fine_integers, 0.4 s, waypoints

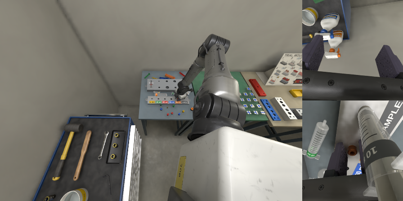R 104 -605 33, 0 0 -100, -69 72 1, 24. L 338 487 578, 0 0 -100, 0 100 0, 94. Base. Head -71 60. Camera 182 -63 824, 16 -48 -86, -95 -32 0
10413,-60471,3337,11657,-29134,-67,2392,33767,48681,57847,0,-31416,6,9400,0,0,0,-12405,10399

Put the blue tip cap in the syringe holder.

9925,-58726,5258,10869,-29436,-59,2392,33768,48680,57847,-2,-31411,6,9400,-3,-1,0,-12387,10397
